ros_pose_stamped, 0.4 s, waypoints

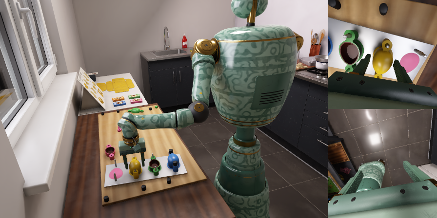R 434 -279 104, 0 0 -100, 0 -100 0, 110. L -126 643 57, -1 0 -100, 9 100 0, 62. Base. Camera -986 705 695, 89 -22 -40, -27 -96 -6
right_pose: {position: {x: 0.4342, y: -0.2790, z: 0.1039}, orientation: {x: -1.000, y: 0.000, z: 0.000, w: 0.000}}
right_gripper: {position: 0.1100}
left_pose: {position: {x: -0.1261, y: 0.6429, z: 0.0568}, orientation: {x: -0.044, y: -0.999, z: 0.002, w: 0.006}}
left_gripper: {position: 0.0624}
base: {forward: 0.0000, left: 0.0000, turn_left: 0.000}

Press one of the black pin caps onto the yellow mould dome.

right_pose: {position: {x: 0.4344, y: -0.2790, z: 0.1039}, orientation: {x: -1.000, y: 0.000, z: 0.000, w: 0.000}}
left_pose: {position: {x: -0.1274, y: 0.6457, z: 0.0771}, orientation: {x: -0.048, y: -0.999, z: 0.001, w: 0.008}}
base: {forward: 0.0002, left: 0.0000, turn_left: 0.000}
